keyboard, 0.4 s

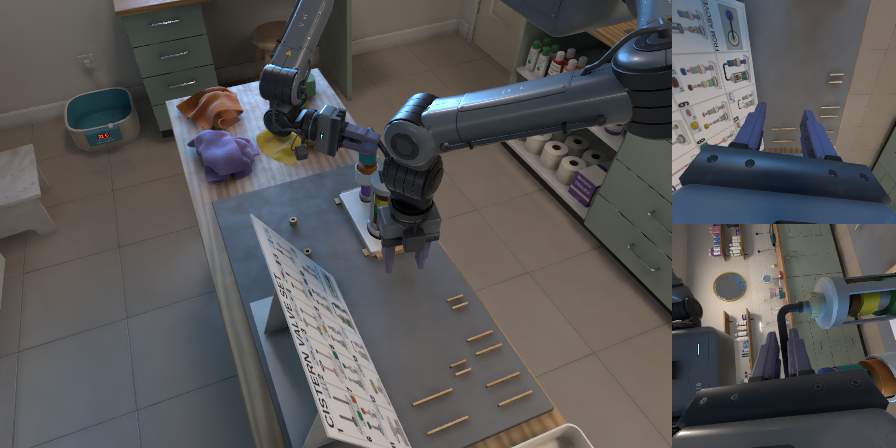R 63 665 859, 94 12 -32, -15 99 -6, 16. L 103 693 557, 0 100 0, 99 0 15, 47. Base. Camera 1697, -2 73 68, 100 2 0

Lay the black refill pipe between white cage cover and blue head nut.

R> a5 r1 w2 z7
